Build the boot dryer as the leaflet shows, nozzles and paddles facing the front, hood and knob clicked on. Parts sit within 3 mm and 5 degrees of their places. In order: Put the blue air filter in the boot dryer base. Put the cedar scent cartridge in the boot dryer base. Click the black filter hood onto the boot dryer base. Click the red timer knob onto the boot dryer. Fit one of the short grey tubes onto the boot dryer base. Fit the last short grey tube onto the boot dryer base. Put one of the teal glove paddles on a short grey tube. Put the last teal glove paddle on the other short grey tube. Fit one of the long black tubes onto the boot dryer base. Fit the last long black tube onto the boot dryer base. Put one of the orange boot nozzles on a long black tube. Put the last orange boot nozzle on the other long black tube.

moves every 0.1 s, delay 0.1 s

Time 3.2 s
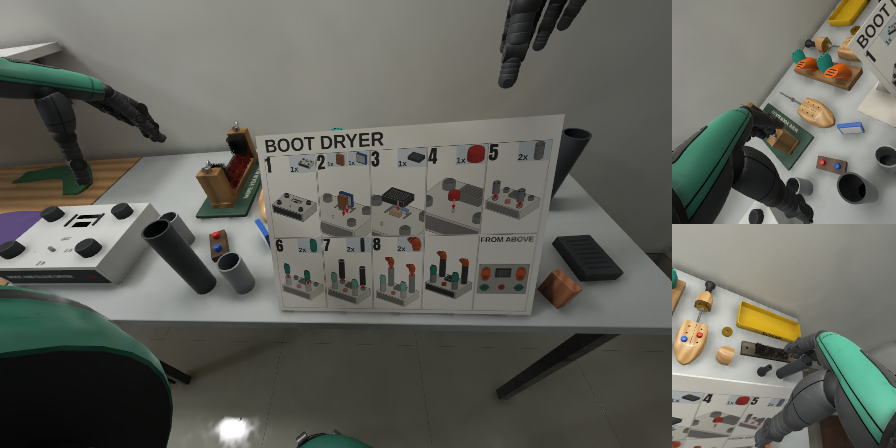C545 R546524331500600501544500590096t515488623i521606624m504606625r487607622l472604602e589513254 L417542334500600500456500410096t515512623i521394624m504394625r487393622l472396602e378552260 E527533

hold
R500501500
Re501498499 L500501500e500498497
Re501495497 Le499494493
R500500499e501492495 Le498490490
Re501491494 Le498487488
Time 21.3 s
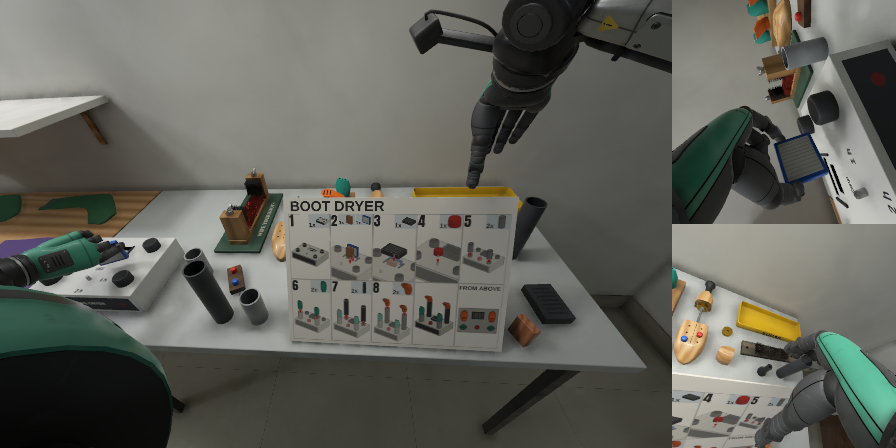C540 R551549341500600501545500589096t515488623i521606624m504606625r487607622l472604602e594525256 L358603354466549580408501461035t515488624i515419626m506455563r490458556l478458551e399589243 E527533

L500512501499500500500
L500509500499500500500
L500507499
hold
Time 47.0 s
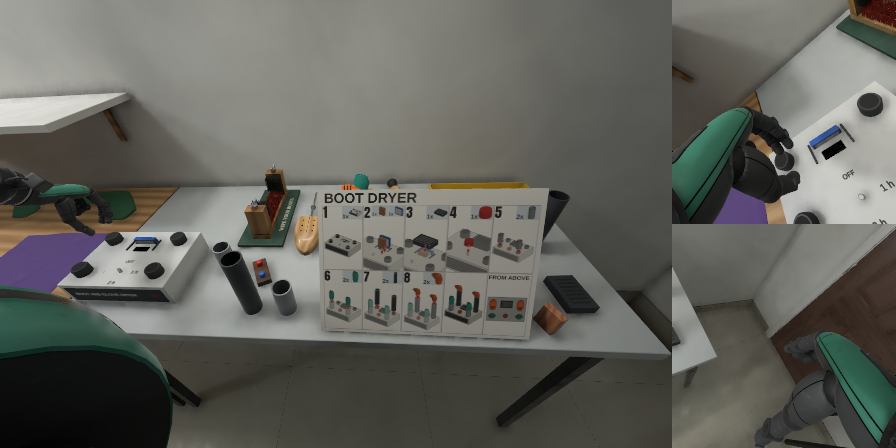C540 R632545267500600500588500547096t515488623i521606624m504606625r487607622l472604602e618533178 L355589367499600500490500401028t515475624i524432626m506432625r490459566l479461559e391571277 E527533

L549473490499507500500e500507489
L552478490499507499500e501508491
L553481490500507499500
L554484489500508499500
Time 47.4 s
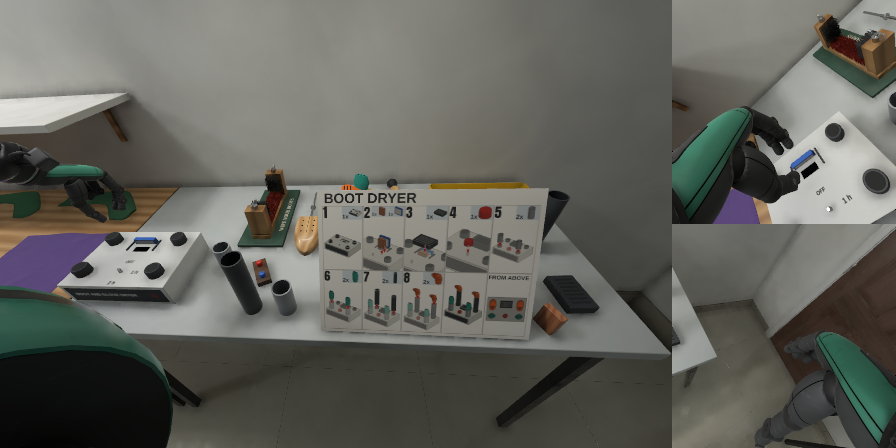C540 R632545267500600500588500547096t515488623i521606624m504606625r487607622l472604602e618533178 L375578363499600500481500402028t515475624i524432626m506432625r490459566l479461559e391574273 E527533

L554485489499508499500
L555486489499508499500
L555487489499508499500
L555489489500508499500
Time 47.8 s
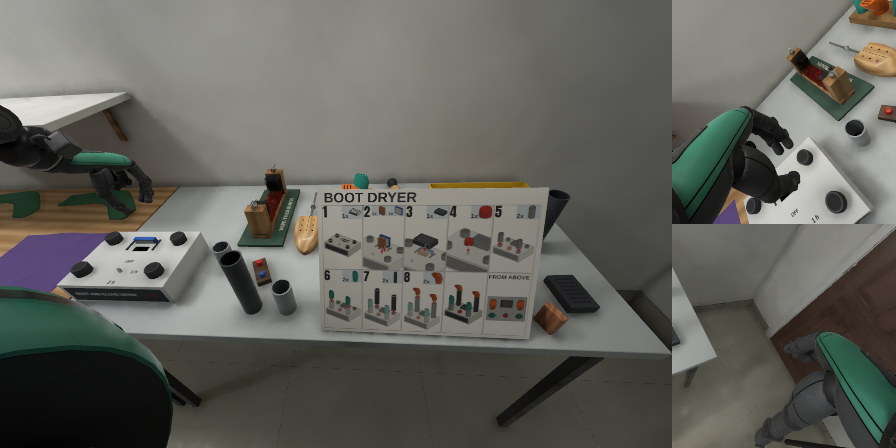C540 R632545267500600500588500547096t515488623i521606624m504606625r487607622l472604602e618533178 L397572359498600500470500404028t515475624i524432626m506432625r490459566l479461559e393577273 E527533

L555490489500508499500
L556490489499507499500
L556490489499507499500
L556491489500508499500e499492508
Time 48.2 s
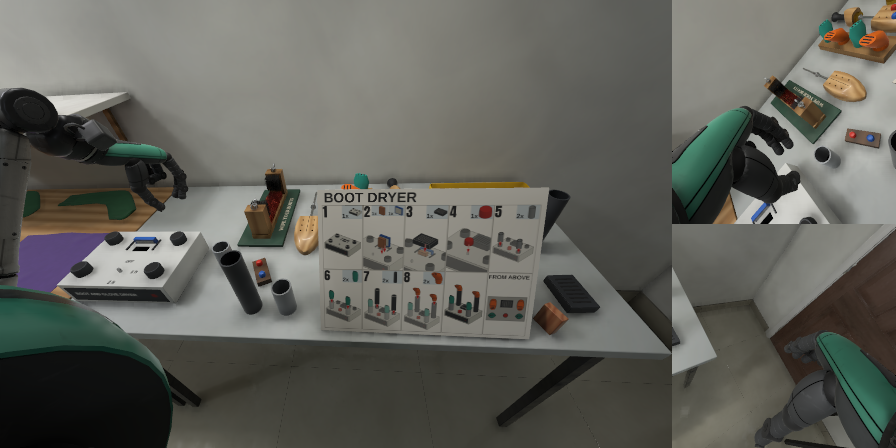C540 R632545267500600500588500547096t515488623i521606624m504606625r487607622l472604602e618533178 L422567353498600500460499409028t515475624i524432626m506432625r490459566l479461559e393576276 E527533

L556493489500508499500
L555493489500508499500
L555493489499508499500
L556493489499508499500
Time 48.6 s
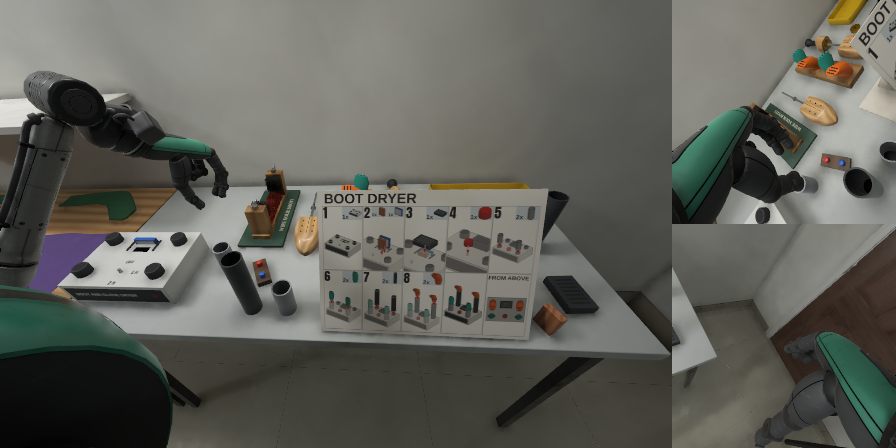C540 R632545267500600500588500547096t515488623i521606624m504606625r487607622l472604602e618533178 L442565350498600500451499413028t515475624i524432626m506432625r490459566l479461559e393571281 E527533

L556494490500508499500
L556494489500508498500
L556494489500507498500e497458522
L550495490500507499500e496449519
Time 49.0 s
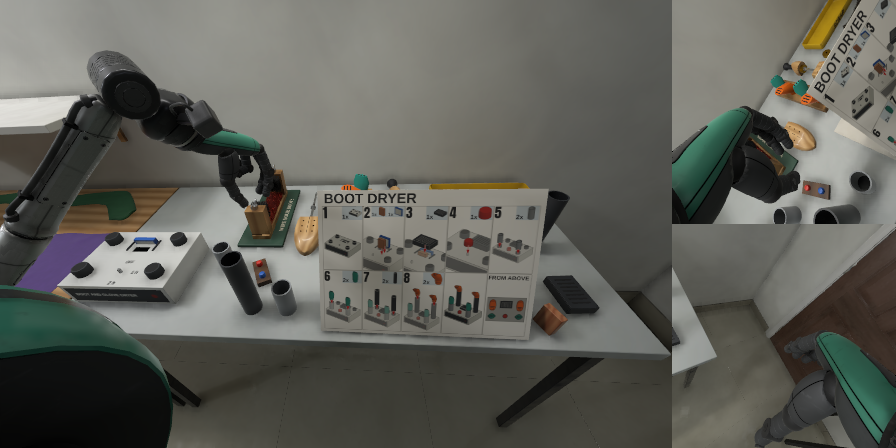C540 R632545267500600500588500547096t515488623i521606624m504606625r487607622l472604602e618533178 L465562345499600500441499419028t515475624i524432626m506432625r490459566l479461559e391557290 E527533

L537497493500505499500e498456513
L526497496500503498500e504479511
L522497497500502498500e514505517
L523498497500503499500e520518521
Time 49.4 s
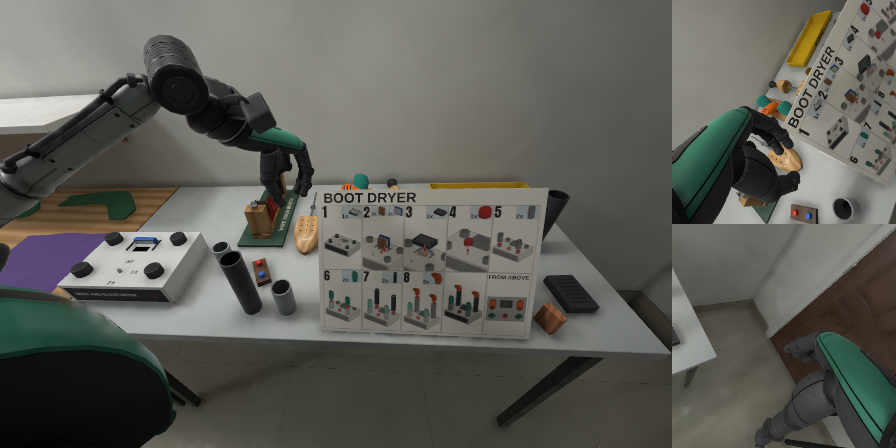C540 R632545267500600500588500547096t515488623i521606624m504606625r487607622l472604602e618533178 L481561342499600500436500423028t515475624i524432626m506432625r490459566l479461559e393547296 E527533

L532499495500504499500
L544497492500506499500
L554497489500507500500
L556497489500508500500
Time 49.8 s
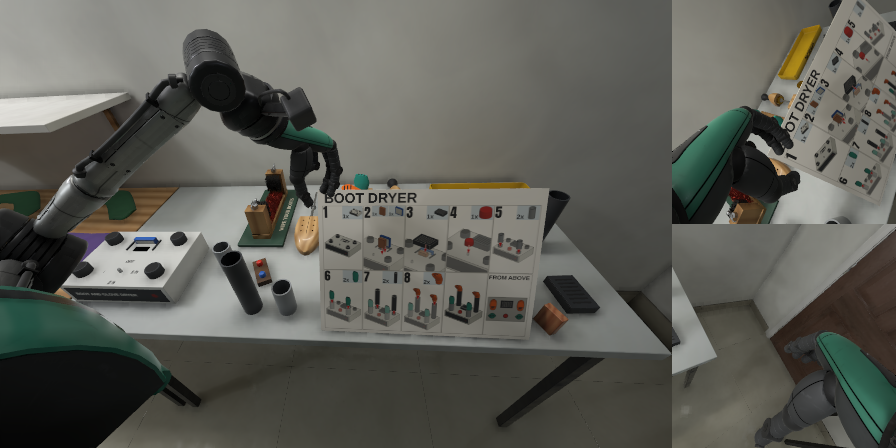C540 R632545267500600500588500547096t515488623i521606624m504606625r487607622l472604602e618533178 L498560338500600500430500429028t515475624i524432626m506432625r490459566l479461559e410557309 E527533

L556498489500508500500
L555500489500508500500
L555501489501507499500
L555502489501507499500
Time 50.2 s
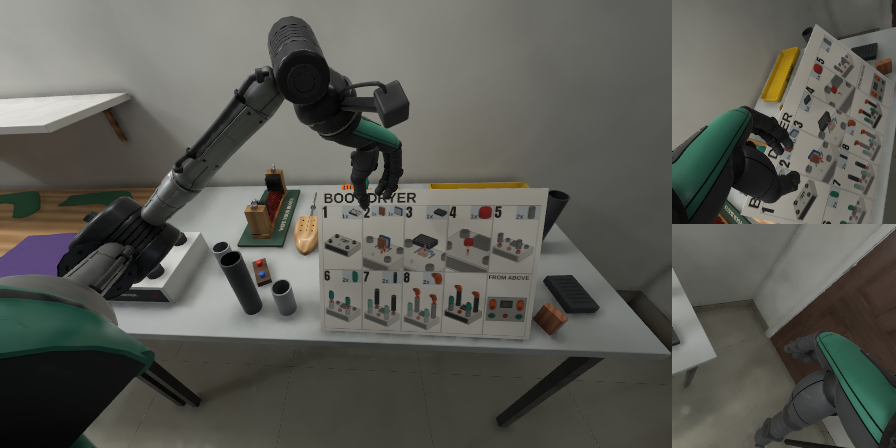C540 R632545267500600500588500547096t515488623i521606624m504606625r487607622l472604602e618533178 L518559334499600499423499436028t515475624i524432626m506432625r490459566l479461559e432560318 E527533

L555503489500507499500
L555505489500508499500
L555507490500508499500
L554509490500507499500
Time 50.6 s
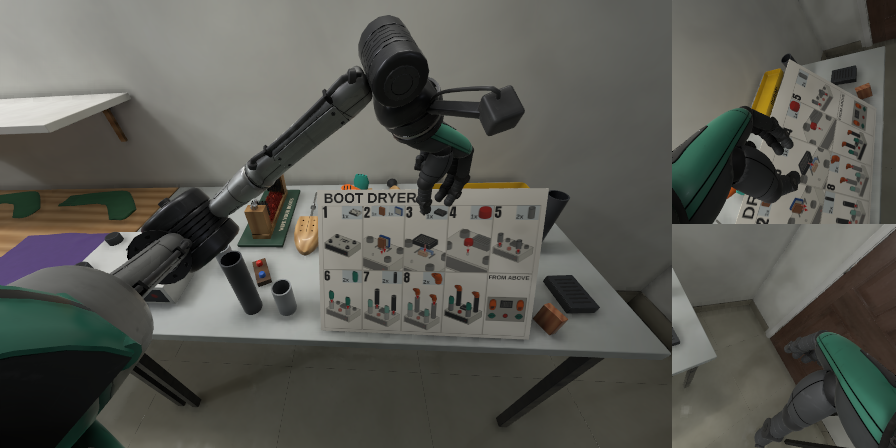C540 R632545267500600500588500547096t515488623i521606624m504606625r487607622l472604602e618533178 L541561330499600500417499445028t515475624i524432626m506432625r490459566l479461559e452559320 E527533

L554511490500507499500
L553513490500507499500
L553515491500507499500
L552519491500507499500
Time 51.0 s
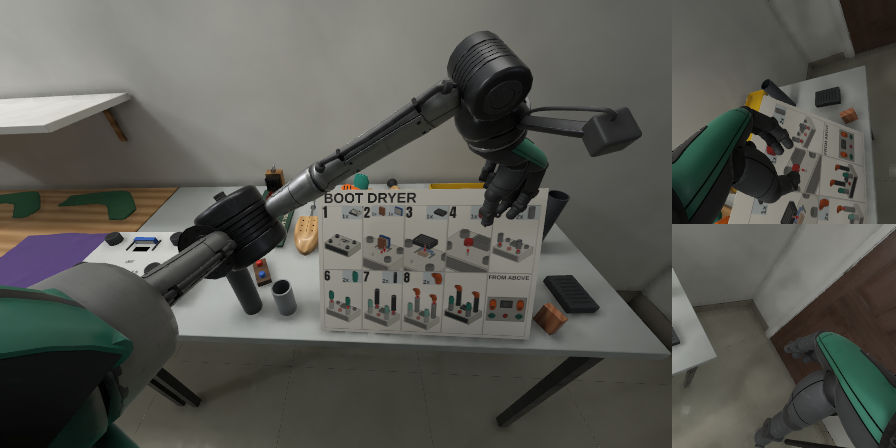C540 R632545267500600500588500547096t515488623i521606624m504606625r487607622l472604602e618533178 L564566325499600500411499454028t515475624i524432626m506432625r490459566l479461559e470558317 E527533

L550524491500507499500e532499488
L547528492500506498500
L544533493500506498500
L540538493500505499500
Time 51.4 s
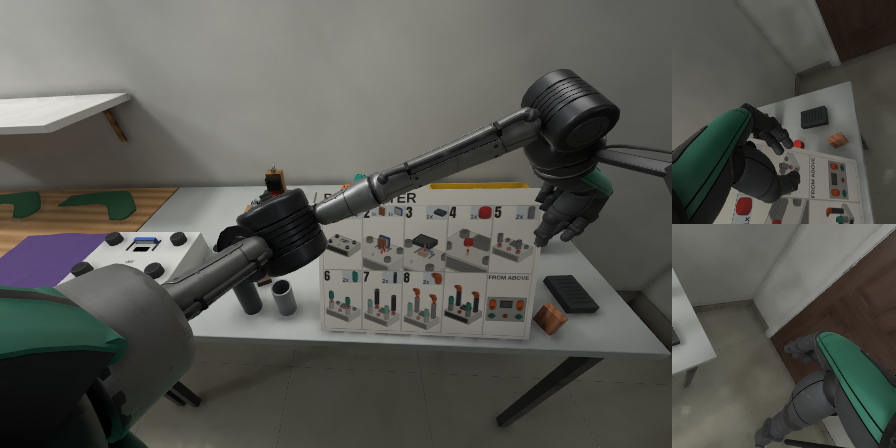C540 R632545267500600500588500547096t515488623i521606624m504606625r487607622l472604602e618533178 L584576321499600500407499463028t515475624i524432626m506432625r490459566l479461559e484558311 E527533

L534544494500504499500e519500489
L528549496500504498500e513494494
L520550499e508493497
L513549500499501498500e506495497
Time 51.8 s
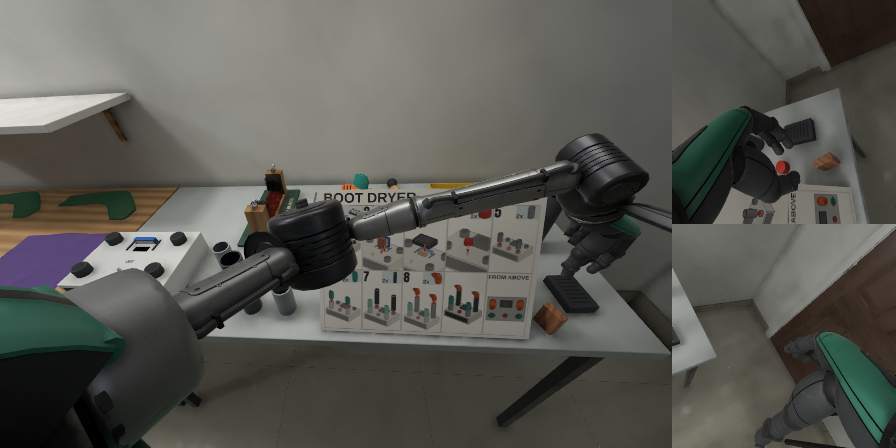C540 R632545267500600500588500547096t515488623i521606624m504606625r487607622l472604602e618533178 L599596318499600501405499469028t515475624i524432626m506432625r490459566l479461559e491556307 E527533

L506542500499501499500e504498499
L502529501e501498500
L500516502e500498501
hold
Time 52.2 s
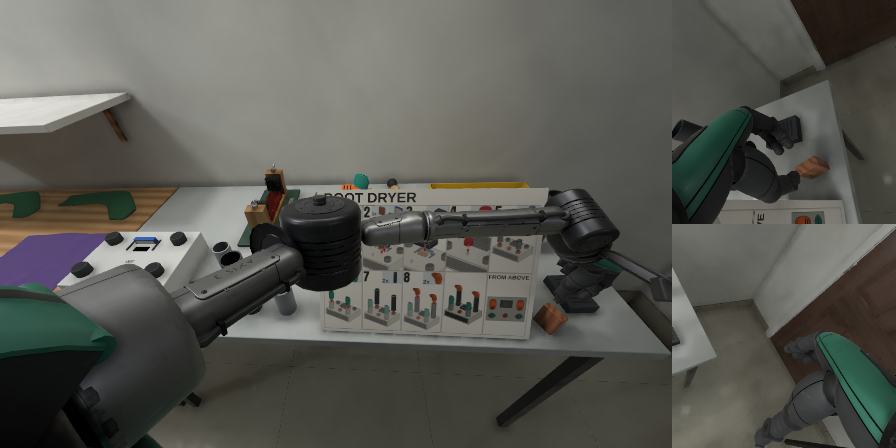C540 R632545267500600500588500547096t515488623i521606624m504606625r487607622l472604602e618533178 L601609317499600500404499470028t515475624i524432626m506432625r490459566l479461559e493555307 E527533

L499501501
L499500500
hold
L500503499
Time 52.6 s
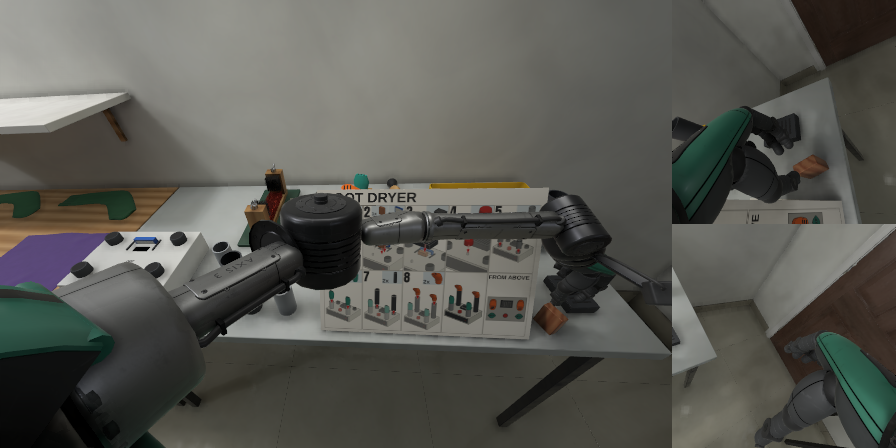C540 R632545267500600500588500547096t515488623i521606624m504606625r487607622l472604602e618533178 L601610318500600500405500470028t515475624i524432626m506432625r490459566l479461559e493555307 E527533

L501508498i500501500m500501500
L501517498t500496500i500505500m500505500
L500526499i500505500m500505500
L500527499t500496500i500506500m500505500
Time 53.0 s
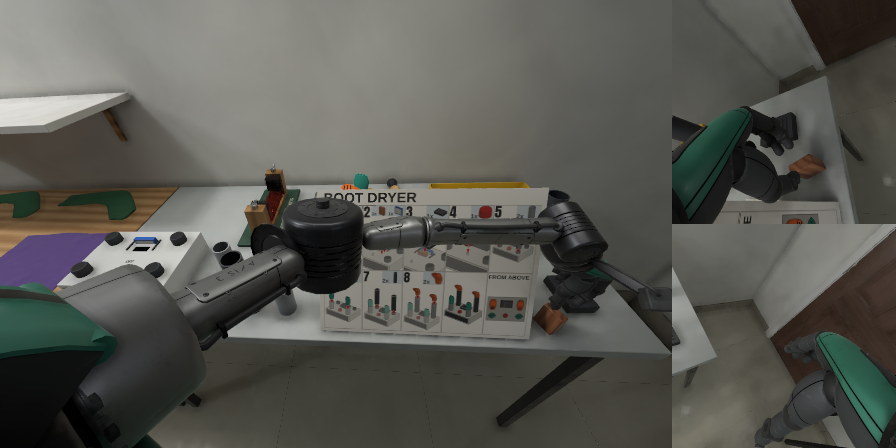C540 R632545267500600500588500547096t515488623i521606624m504606625r487607622l472604602e618533178 L601614317500600500405500470024t515473624i524434626m506434626r490459566l479461559e493558305 E527533

L500520499500501499500t500496500i500506500m500505500
L500511500t500496500i500506500m500505500
L499504500501500500500t500496500i500506500m500506500
Lt500501500m500506500
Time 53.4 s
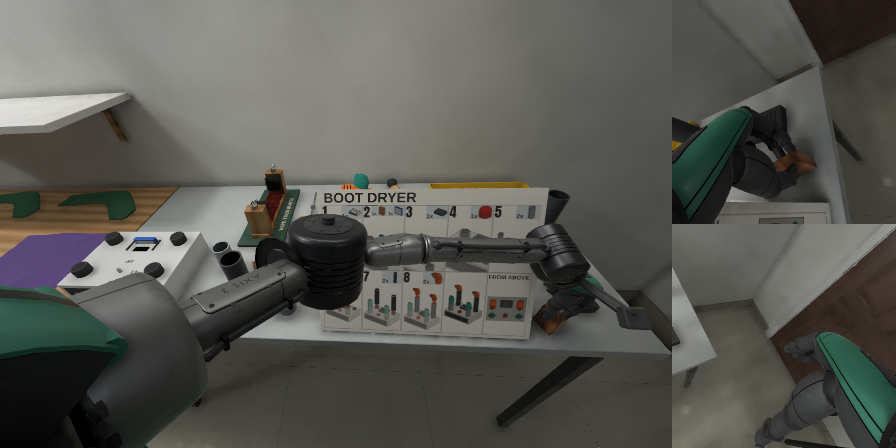C540 R632545267500600500588500547096t515488623i521606624m504606625r487607622l472604602e618533178 L601622317501600500404500471014t515469624i524441626m506440626r490459566l479461559e494560304 E527533

Lt501494498i499503498m500502498r500500499
L500501500t502485495i499506497m500504496r500500497l500499498
Lt503476492i498508496m500507495l501500497
Li498509497r500500497l501500497
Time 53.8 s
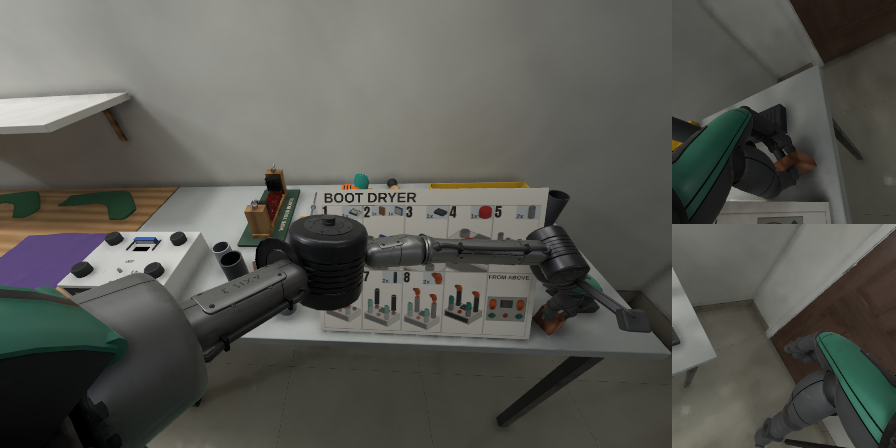C540 R632545267500600500588500547096t515488623i521606624m504606625r487607622l472604602e618533178 L601622317500600500404500471011t515468624i524442625m506441625r490459565l479461558e494560304 E527533

Lt502480493i498510496m499509496r500500497l501500497
Li498511496r500500497
L500495500r500500497l500500498
L500488500t502481493r500500497l500500498
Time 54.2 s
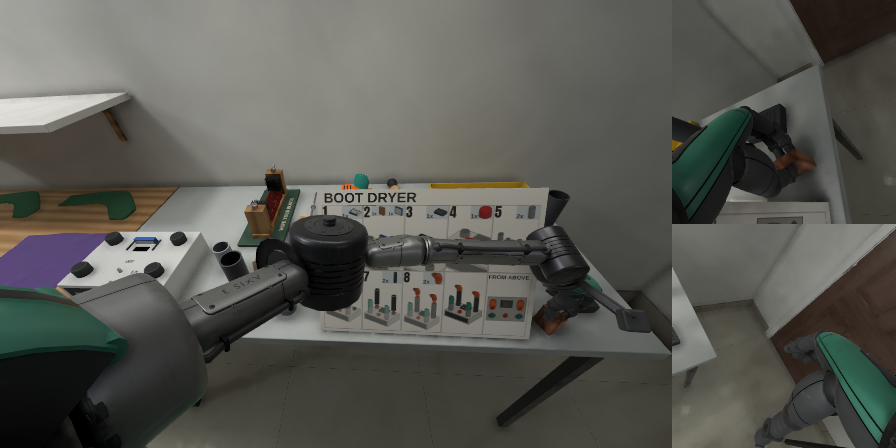C540 R632545267500600500588500547096t515488623i521606624m504606625r487607622l472604602e618533178 L601622317500600500404500471010t515467624i524442625m506441625r490460561l479461555e494560304 E527533

L499474500
L499460500r500499497l500499498e496481510
L497449501e495473513
L495444501500499500500e493466514
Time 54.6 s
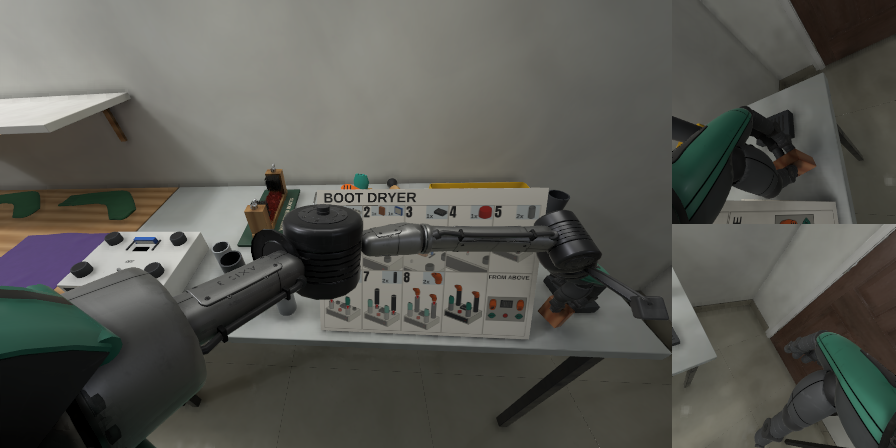C540 R632545267500600500588500547096t515488623i521606624m504606625r487607622l472604602e618533178 L601610317500600501404501471010t515467624i524442625m506441625r490459558l479460552e492553308 E527533

L491443502499498500500e491466513
L488443503r500499499l500499499e489470512
L483444504499498501500e487474511
L478447505499497501500e483476512
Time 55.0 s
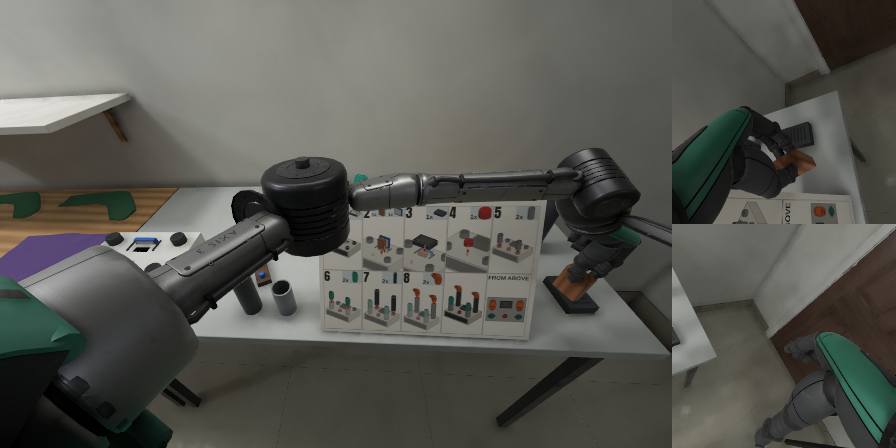C540 R632545267500600500588500547096t515488623i521606624m504606625r487607622l472604602e618533178 L597587318501600500405501469010t515467624i524442625m506441625r490458557l478459551e487541313 E527533

L472449507499496501500r499499499l500499500
L466454508500495501500
L460459509499494502500
L455465510499494502500
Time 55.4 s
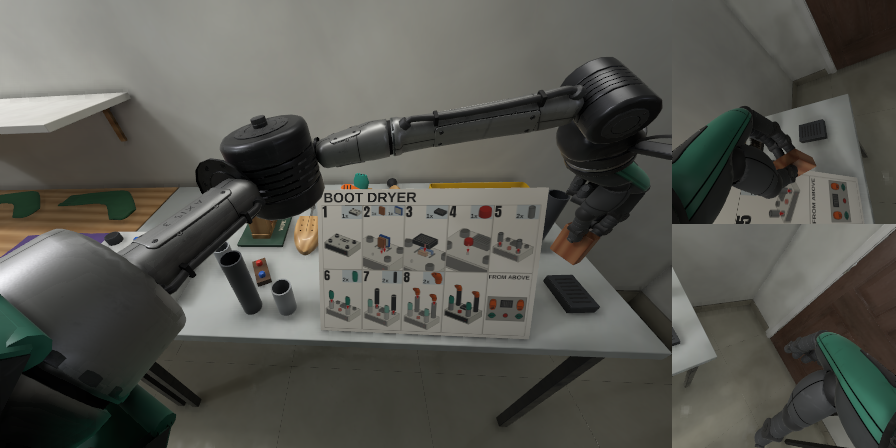C540 R632545267500600500588500547096t515488623i521606624m504606625r487607622l472604602e618533178 L584566321500600500407500463010t515467624i523442625m506441625r490457556l478458551e476532318 E527533

L451472511499493502500
L448478512499492502500
L446486513499492502500
L444491514499492502500
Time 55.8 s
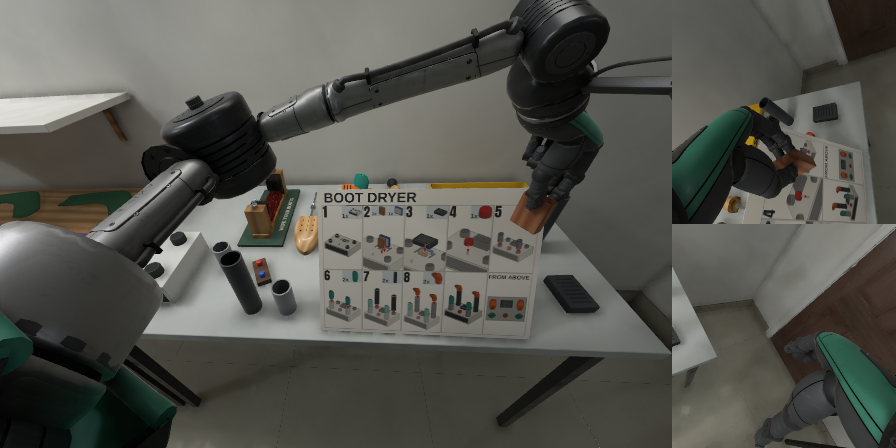C540 R632545267500600500588500547096t515488623i521606624m504606625r487607622l472604602e618533178 L564555326498600499412497453010t515467624i523442625m506441625r490457556l478458551e459530323 E527533

L443495514499492502500
L443496514498492503500
L443497514498492503500
L444497513499492502500e452501492
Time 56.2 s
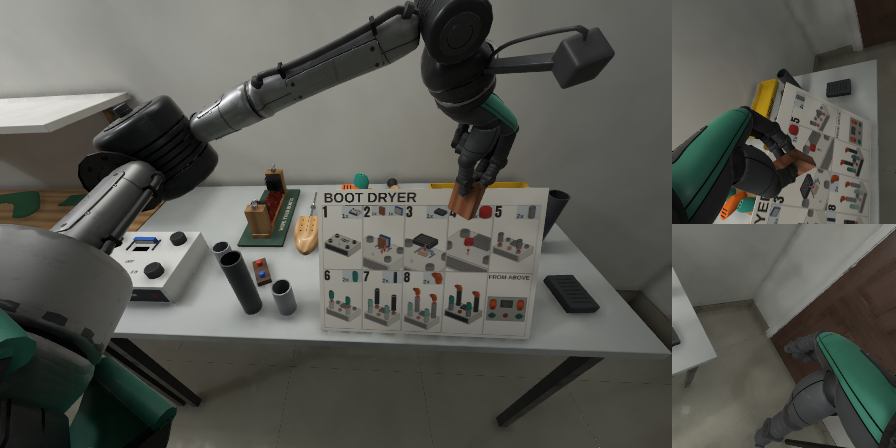C540 R632545267500600500588500547096t515488623i521606624m504606625r487607622l472604602e618533178 L541553331496600497418495444010t515467624i523442625m506441625r490457556l478458551e439531323 E527533

L444498513499492502500e453501489
L443497514499492502500e455501486
L443497514499492503500e455501483
L443497514499492502500
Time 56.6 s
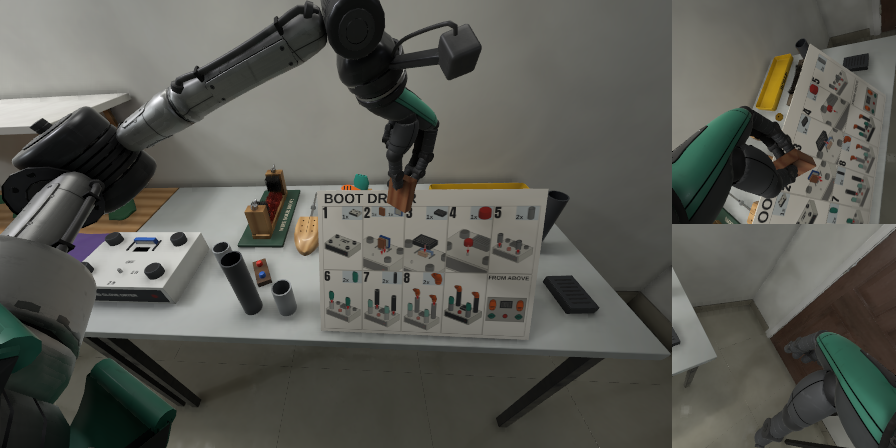C540 R632545267500600500588500547096t515488623i521606624m504606625r487607622l472604602e618533178 L518552337494600496425493435010t515467624i523442625m506441625r490457556l478458551e420532317 E527533

L444496513499492502500
L444497513498492502500
L444497513498492502500
L444497514499492502500
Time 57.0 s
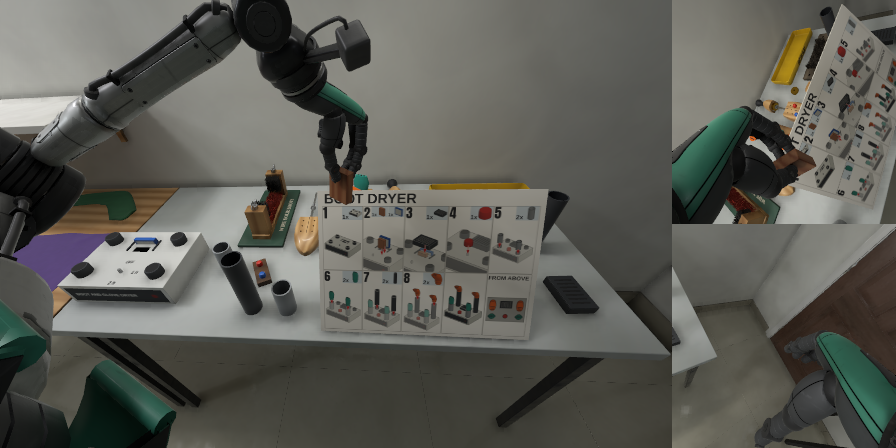C540 R632545267500600500588500547096t515488623i521606624m504606625r487607622l472604602e618533178 L494551343493599493433490427010t515467624i524442625m506441625r490457556l478458551e403533307 E527533

L444496513500492503500
L444496513499492503500
L444496513499492502500
L444496513499492502500
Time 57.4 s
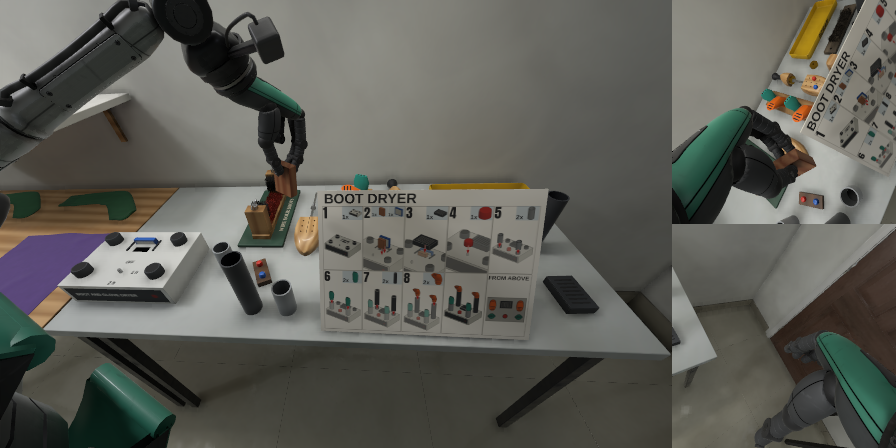C540 R632545267500600500588500547096t515488623i521606624m504606625r487607622l472604602e618533178 L471549348491599491442487419010t515467624i523442625m506441625r490457556l478458551e391533295 E527533

L443496513499492502500t501481493m500509497
L444496513499492502500
L444496513499492502500
L444497513500491502500e490501482
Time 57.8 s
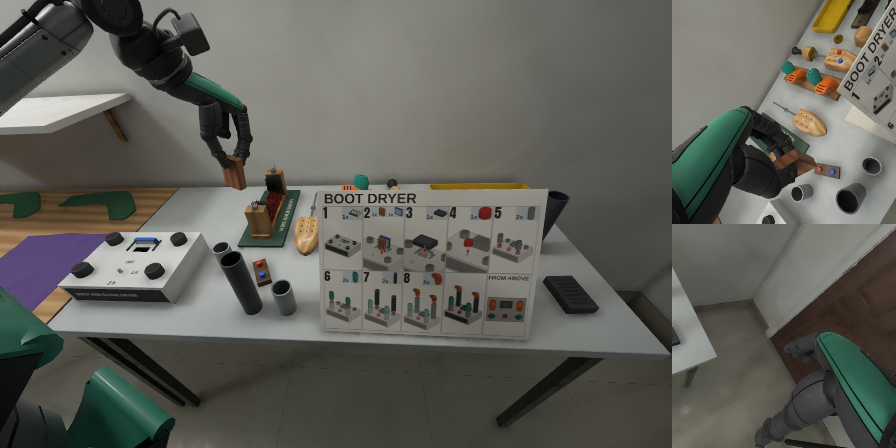C540 R632545267500600500588500547096t515488623i521606624m504606625r487607622l472604602e618533178 L445548354490599488453485413010t515467624i523442625m507441626r490457556l478458551e385533285 E527533

L444496514500491502500e493502486
L444496514499492502500e495503490
L444496513499492502500
L444497513500492502500
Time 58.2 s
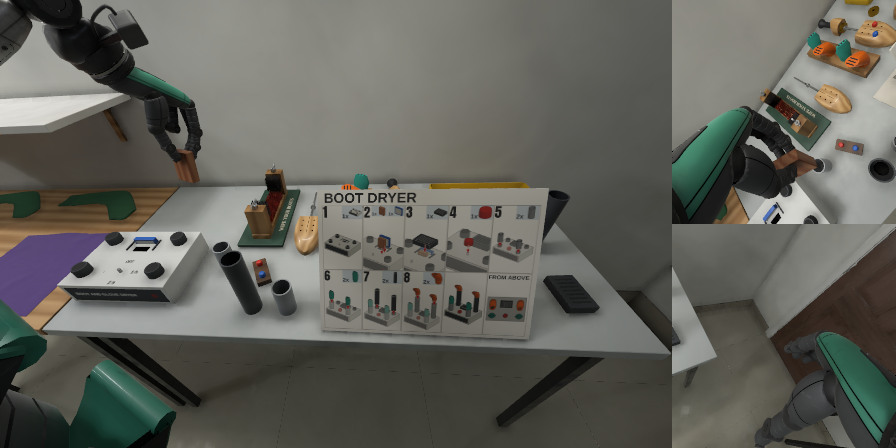C540 R632545267500600500588500547096t515488623i521606624m504606625r487607622l472604602e618533178 L421546360489598486465483408010t514467624i523442625m507441626r490457556l478458551e382533279 E527533

L444498513500492502500
L444500513499492502500
L444505513499492502500
L446510513500492502500
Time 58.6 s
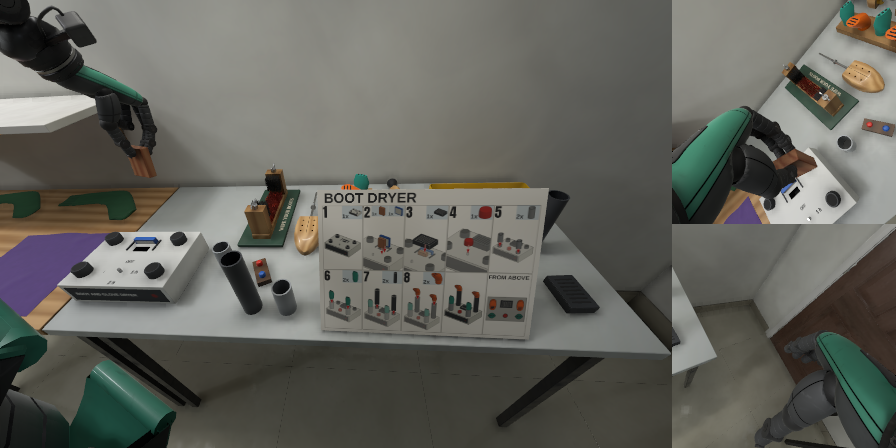C540 R632545267500600500588500547096t515488623i521606624m504606625r487607622l472604602e618533178 L401546365489598484475481405010t514467624i523442625m507441626r490457556l478458551e382533278 E527533

L448518512500493502500
L451526511500493502500
L456535510500494502500
L462541510500494502500
